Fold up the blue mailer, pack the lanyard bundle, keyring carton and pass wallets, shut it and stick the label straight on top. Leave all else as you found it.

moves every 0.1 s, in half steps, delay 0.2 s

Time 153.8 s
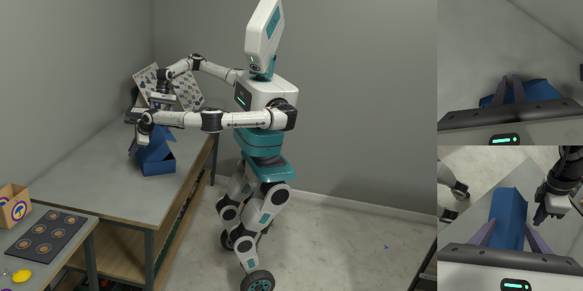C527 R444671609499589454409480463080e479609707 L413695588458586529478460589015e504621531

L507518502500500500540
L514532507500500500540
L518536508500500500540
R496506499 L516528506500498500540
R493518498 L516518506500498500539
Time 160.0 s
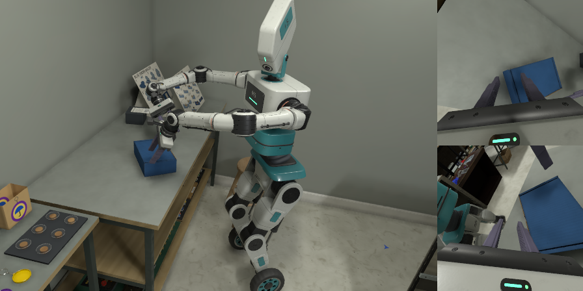C527 R461681624552562441421561493040e488624703 L441686568458586528477460589060e532612511

R483480539491558420500
R479482540491558420500e536532555
R475486539489558422500
R473488542487556421500
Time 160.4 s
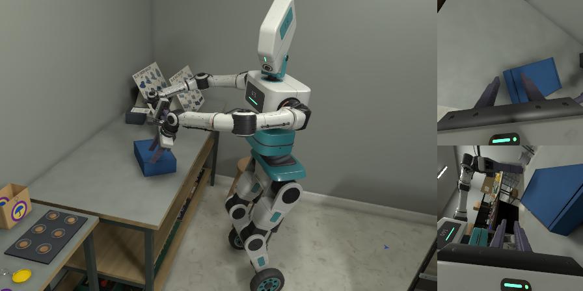C527 R457677634545519413481597512022e494636711 L441686568458586528477460589060e532612511

R474488544484552419500
R472490544478548419500
R468492547474546418500
R465496552472546418500
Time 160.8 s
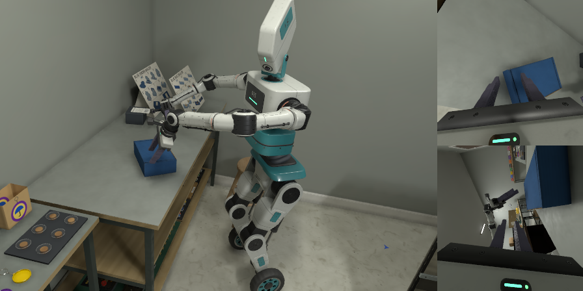C527 R451674643509490401543590495022e506640726 L441685568458586528477460589060e532612511

R464500554472548420500
R464504556470548421500e553470547
R465508560466548422500
R464514564463548425500
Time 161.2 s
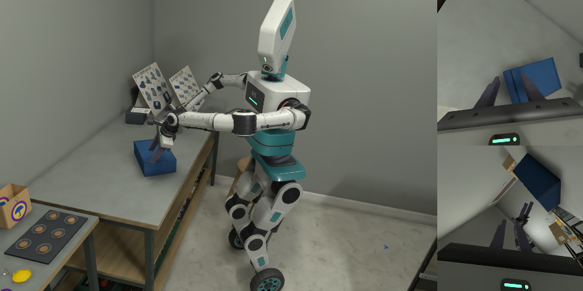C527 R443674655463478410579545457022e519638737 L441685568458586528477460589060e532612511

R464518571455548427500
R462518581445546435500
R462520590437546443500
R462524598430546449500
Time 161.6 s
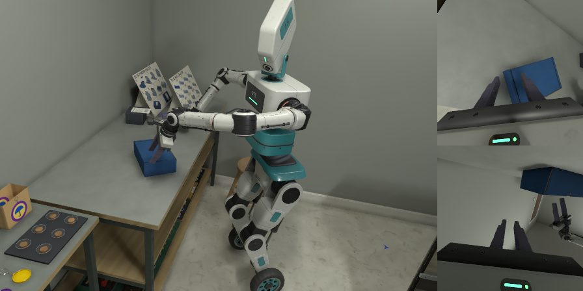C527 R437677668427483433569489428022e526633742 L441686568458586528477460589060e532612511

R464528606425544456500
R464530614423542463500
R465536618424538465500
R465536620428532468500
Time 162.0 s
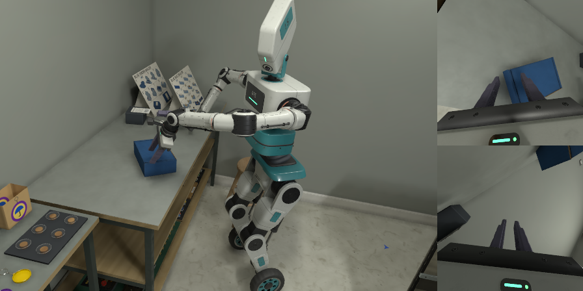C527 R429683690405488470530431434022e528633743 L441686568458586528477460589060e532612511

R468536621433526471500
R471536618436522474500
R477534607443518479500
R485520565464512486500
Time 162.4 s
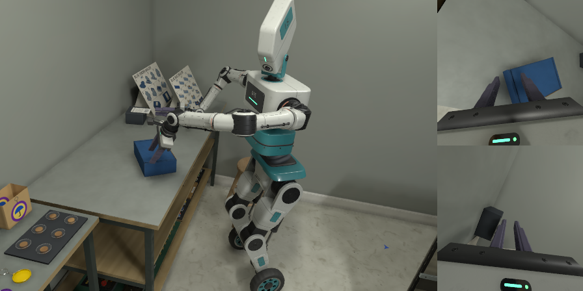C527 R422691717400502495499403477022e530632744 L441686568458586528477460589060e532612511

R494508526486506493500
R498502507
R498500500500500500500
R500500498
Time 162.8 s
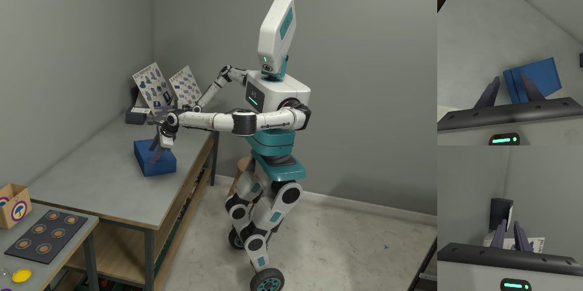C527 R419695729401511501489401500022e531630745 L441686568458586528477460589060e532612511

hold
hold
R492504500
R481508498
R475508498
